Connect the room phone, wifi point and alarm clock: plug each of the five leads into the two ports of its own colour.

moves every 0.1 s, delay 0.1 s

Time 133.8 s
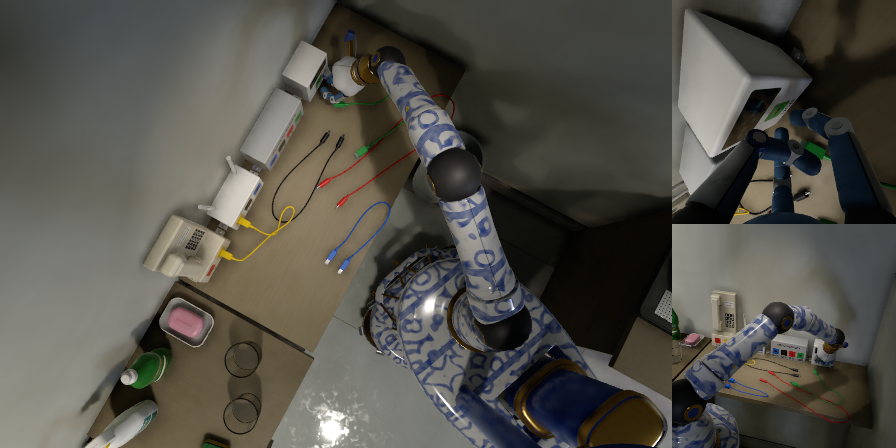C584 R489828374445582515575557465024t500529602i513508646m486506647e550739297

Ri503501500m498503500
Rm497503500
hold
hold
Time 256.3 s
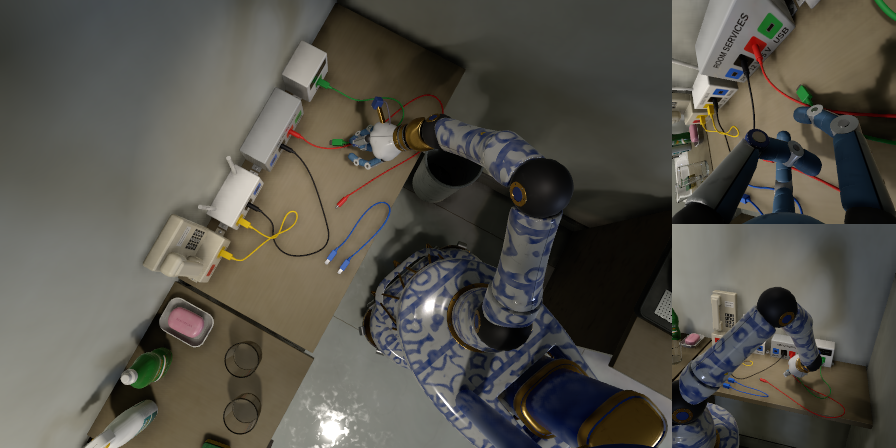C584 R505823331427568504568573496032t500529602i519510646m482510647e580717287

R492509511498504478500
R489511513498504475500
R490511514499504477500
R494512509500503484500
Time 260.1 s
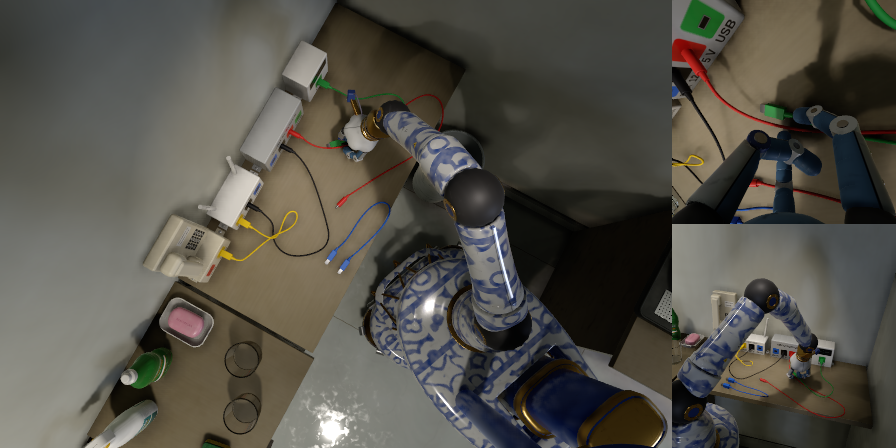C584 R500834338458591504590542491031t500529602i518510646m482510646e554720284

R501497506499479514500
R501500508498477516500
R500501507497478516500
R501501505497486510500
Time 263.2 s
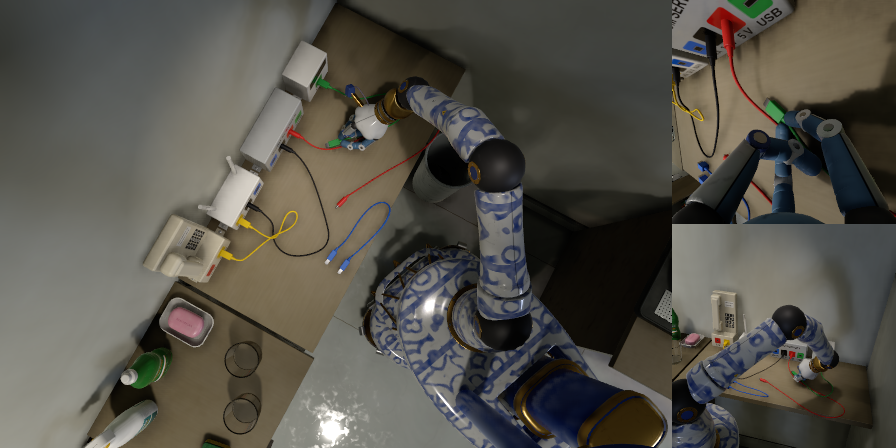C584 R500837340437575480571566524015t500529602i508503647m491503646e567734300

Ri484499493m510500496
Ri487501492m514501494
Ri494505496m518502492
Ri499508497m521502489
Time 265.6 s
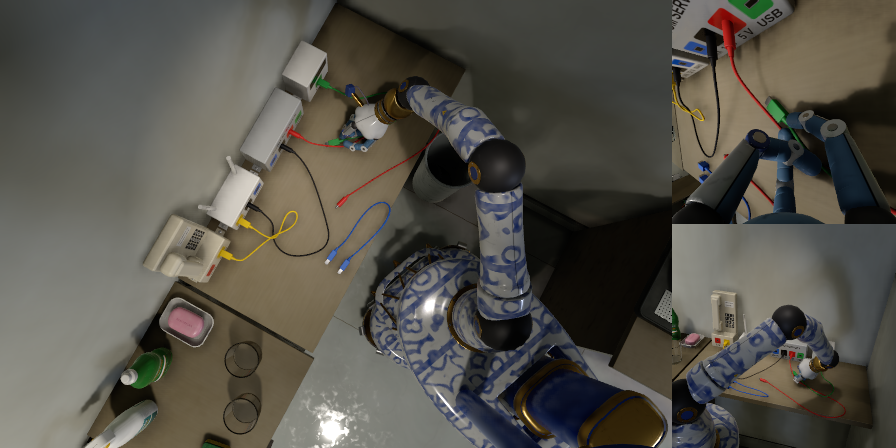C584 R500836340437575480571566524021t500529602i509507646m489509643e567734300

R499497499i512502498
R499492500i512502498
R497488501499500501500i506502500m496503502
R495487502499499502500i499501502m496500501
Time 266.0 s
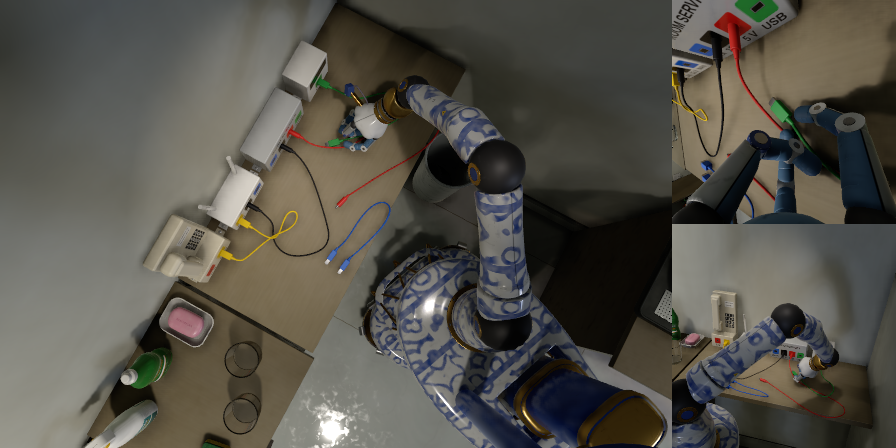C584 R499834340437575480571566524032t500529602i523510643m487512645e567733299

R495492502i495500503m497499501
Rm497498501
hold
hold
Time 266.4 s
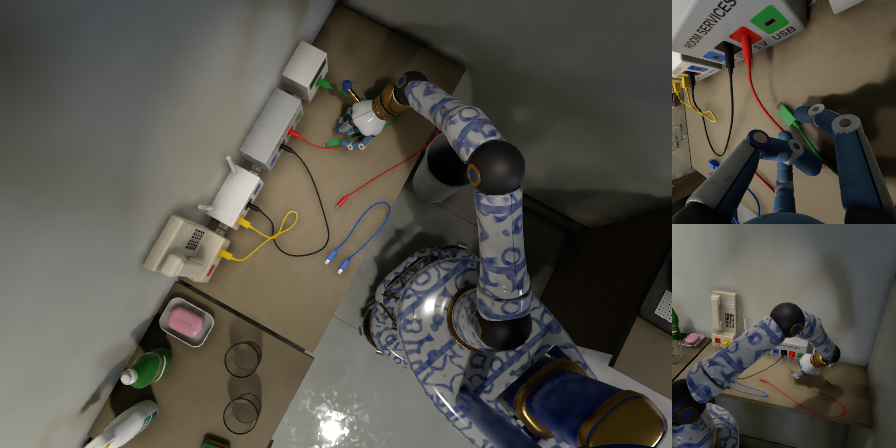C584 R498831341436574478570567524032t500529602i520511646m483511646e567732299

R494501499500502499500
R488503499501503498500
R489505499
R494506498500501500500
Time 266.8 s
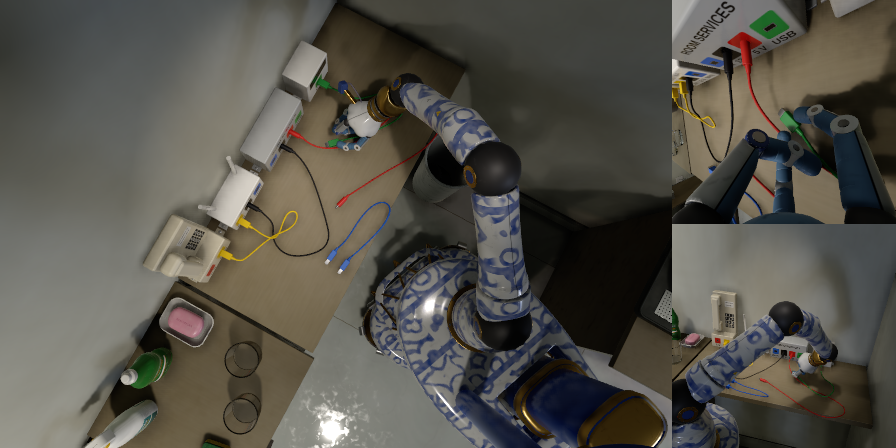C584 R494832340437575481572566523032t500529602i519510646m482510647e565732298

R499507497500501500500
R500507496
R500508496m497505502
R500508498m495508503
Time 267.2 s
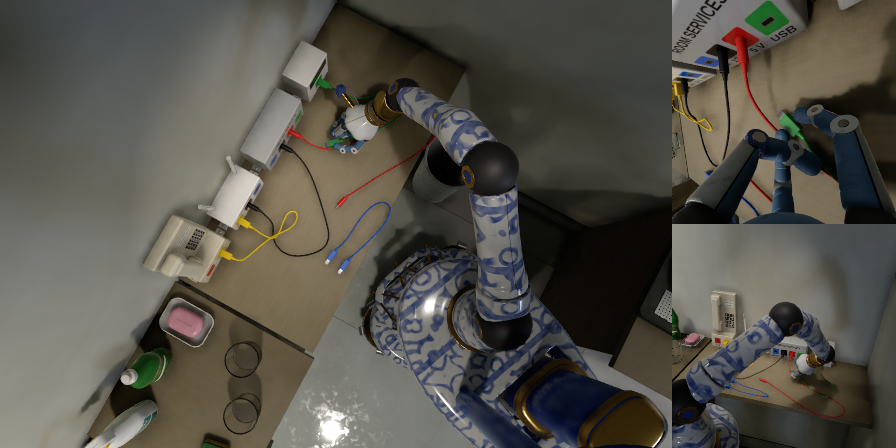C584 R494835339437575481572566522030t500529602i519510646m483508646e564733299

R501504499m497504502
Ri499503502
Ri499505502m496507502
Ri499507503m494510503
Ri489500501m507501502
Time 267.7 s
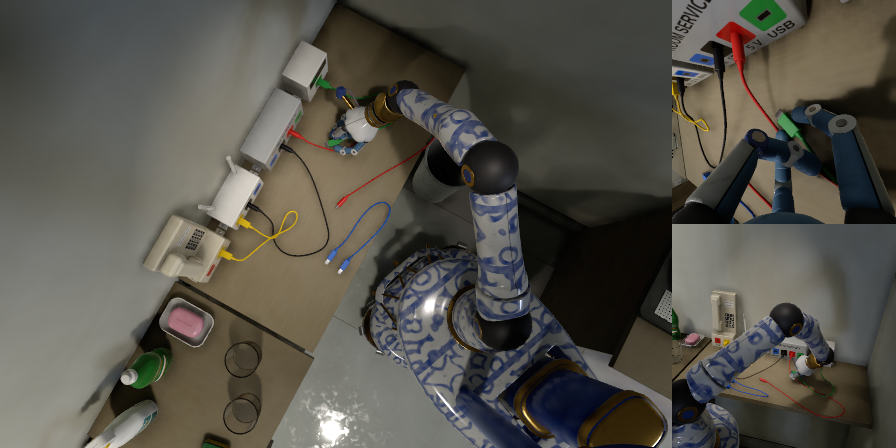C584 R494836339437575481572566522029t500529602i518508646m483508646e564734299

Ri483495496m516495496
Ri485496495
Ri489500496m512499496
Ri489502496m512501496
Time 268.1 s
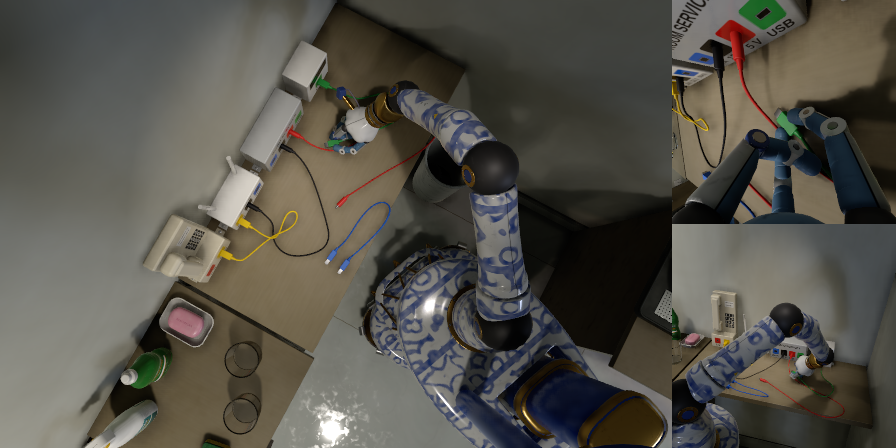C584 R494837339437575481572566522023t500529602i513505647m486505647e564734299

hold
hold
hold
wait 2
R499491500
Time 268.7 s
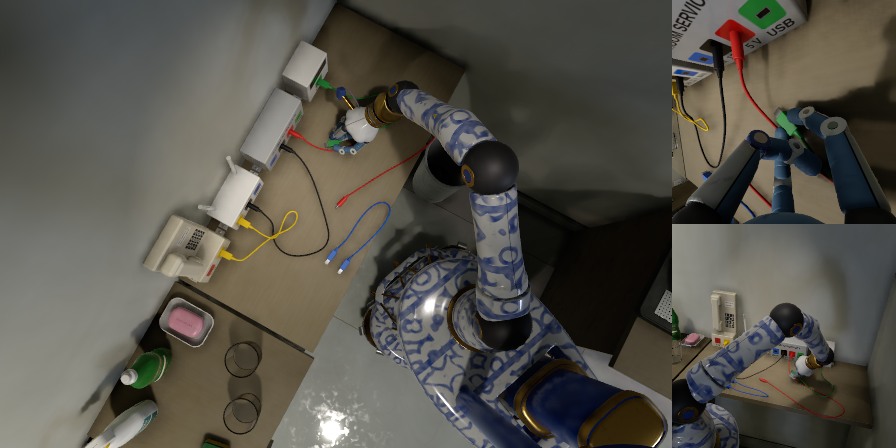C584 R494837339437575481572566522023t500529602i513505647m486505647e564734299

R499481498
R496479491500500499500
R493483483
R489488475501499498500e498483486
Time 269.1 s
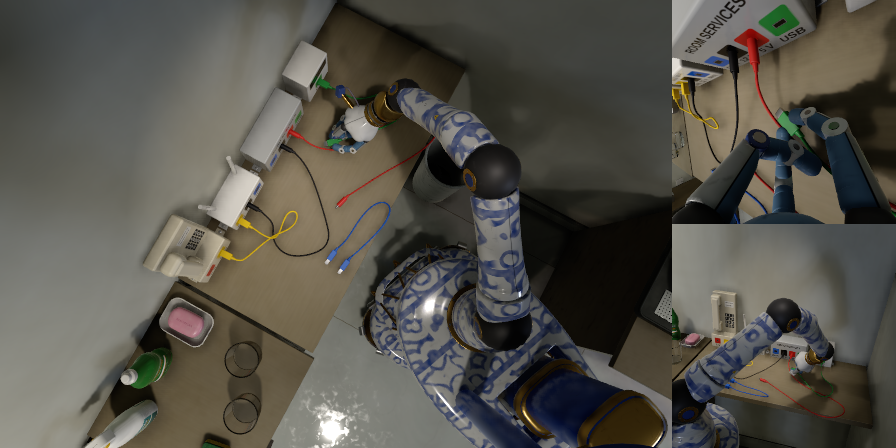C584 R493831337438576481573565522024t500529602i514507648m487507647e564729296

R487491470501498497500
R486493468
R487496469500499497500
R488499471501499497500
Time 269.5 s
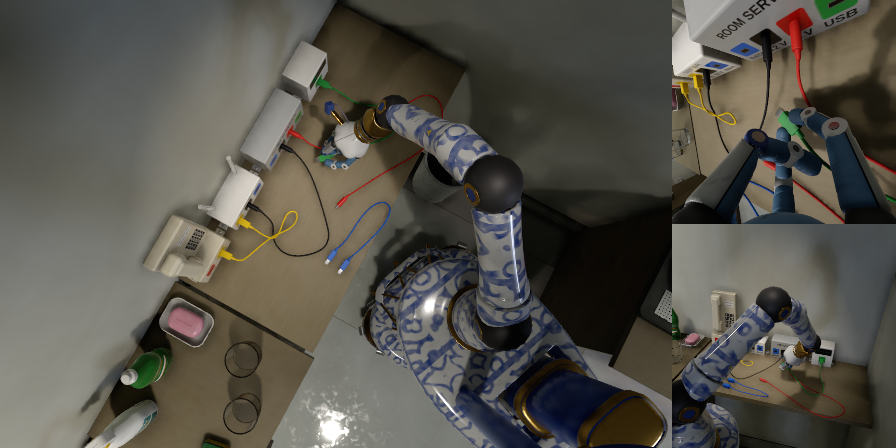C584 R488826325440578481574563524024t500529602i514507648m487507647e562722289

R488501473501499497500
R488504473500500497500
R488505473500500497500
R489505474501500497500
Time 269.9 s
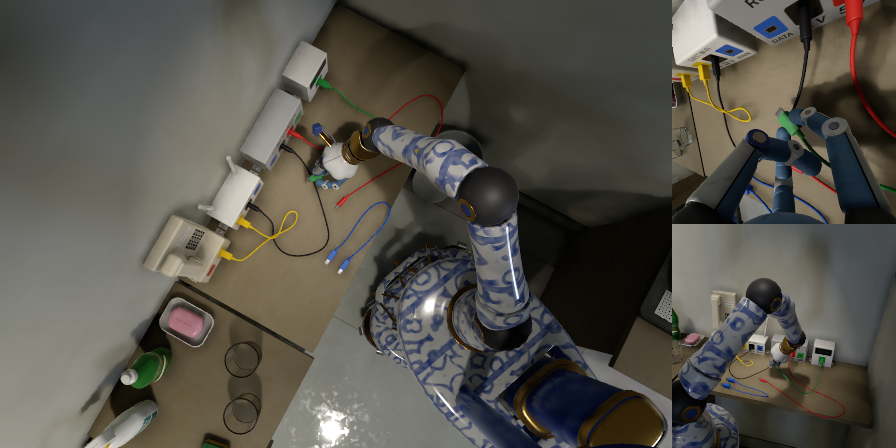C584 R483827312444581482577559525024t500529602i514507648m487507647e558718284

R490505477
R494503486501500499500
R498501495
hold
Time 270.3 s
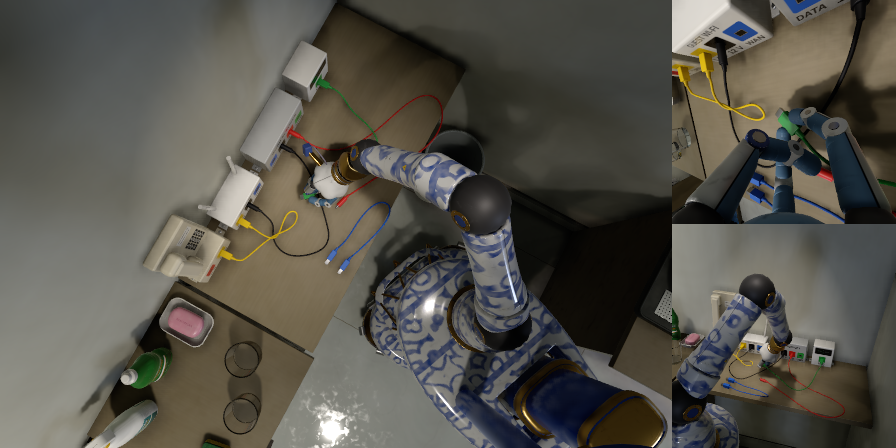C584 R479829303446583483579556526024t500529602i514507648m487507647e555716280

hold
R505504498500500498500
R509507496
R508508496501500498500
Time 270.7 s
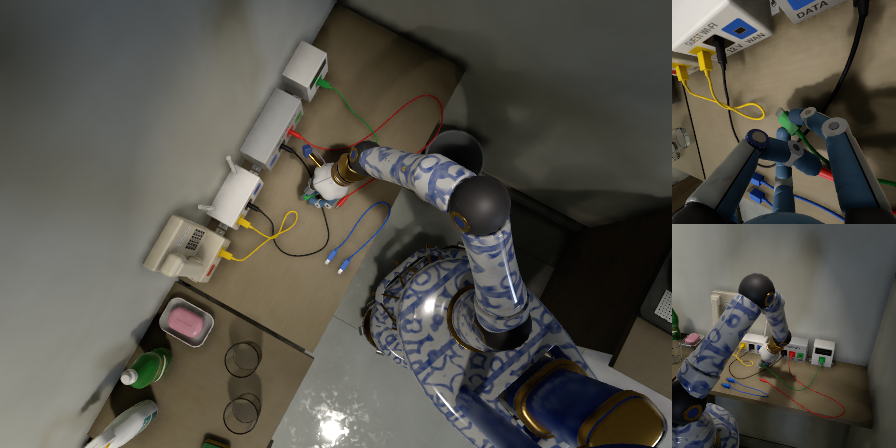C584 R480830302448583483579555526024t500529602i514507648m487507647e554716280

R506508497501500498500
R502508498
R501507499
R501504500
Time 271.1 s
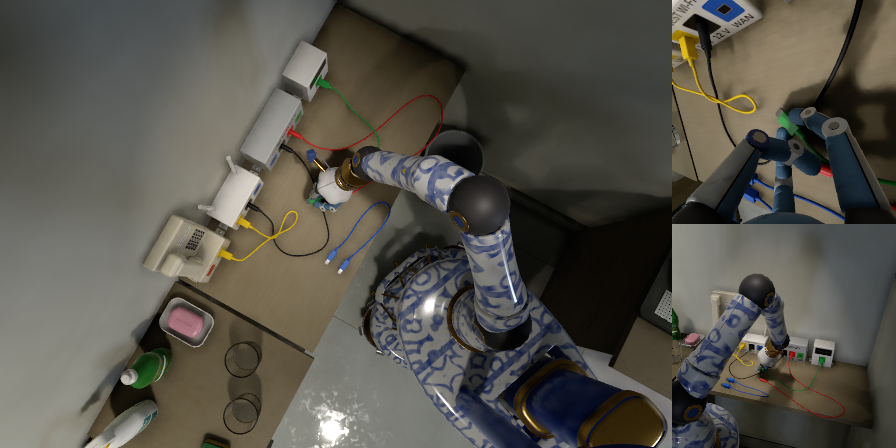C584 R482833301449585484581553526024t500529602i514507648m487507647e554717281

R500501500
hold
hold
Ri504503500m496502500
Ri507504500m493504500
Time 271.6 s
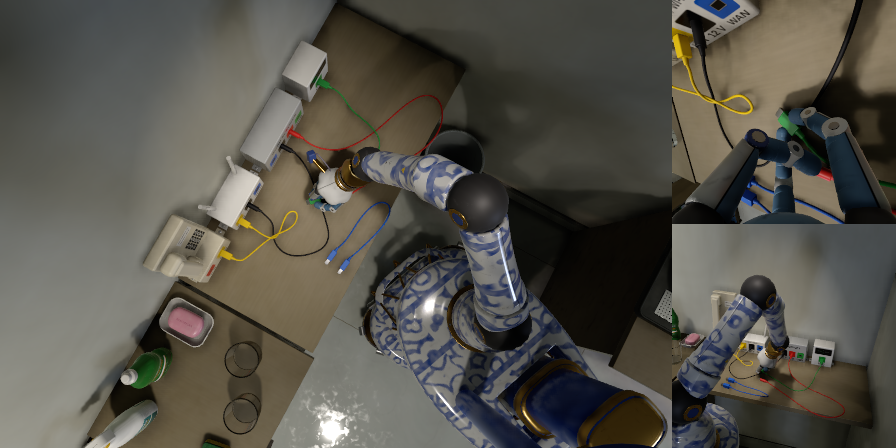C584 R482835301449585484581553526024t500529602i514507648m487507647e554717281

Ri509505500m491505500
Ri506503500m494503500
Ri500500499m500501500
Ri497499500m503499500
